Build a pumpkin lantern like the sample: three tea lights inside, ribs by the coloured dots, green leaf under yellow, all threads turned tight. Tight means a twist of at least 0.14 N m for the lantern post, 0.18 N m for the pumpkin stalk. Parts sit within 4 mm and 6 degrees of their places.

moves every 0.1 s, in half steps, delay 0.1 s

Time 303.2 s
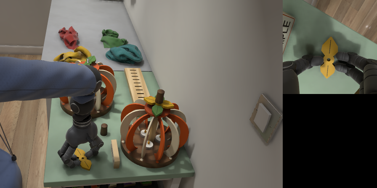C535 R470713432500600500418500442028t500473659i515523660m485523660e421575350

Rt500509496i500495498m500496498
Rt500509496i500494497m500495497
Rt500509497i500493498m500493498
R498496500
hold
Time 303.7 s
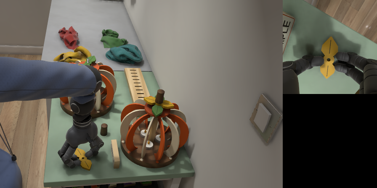C535 R470713432500600500418500442025t500475658i515523660m485523660e421575350

R498496502t500507498m500494498
Rt500506498i500494498m500495498
Rt500505498
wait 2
R498494502
R498492502
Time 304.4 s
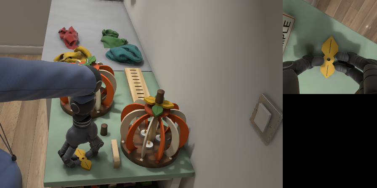C535 R470713432500600500418500442025t500475658i515523660m485522660e421575350

R498486502
R498472504
R497456508
R493438523500496500500
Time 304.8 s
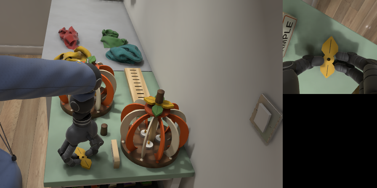C535 R470710432500600500418500442025t500475658i515523660m485522660e420574349

R489426539498492500500
R484416563498486500500i500494497e524462521
R481414578500482502500t500506497m500494497e536456537
R479412590500480502500t500507497i500492496m500493497
